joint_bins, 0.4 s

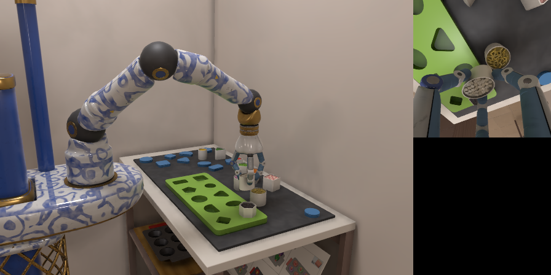R joints -119 -50 -122 95 -49 61 70, 521 -192 110, 2 -1 -100, 53 -85 2, 38, tips 0 -29 146, 23 13 146, -22 13 146. Torso joints 581. Base. Camera -84 -1091 542, 43 86 -27, 89 -45 0

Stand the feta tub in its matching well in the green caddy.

146 145 129 160 134 111 133 42 128 128 128 128 128 128 128 128 128 129 128 128 128
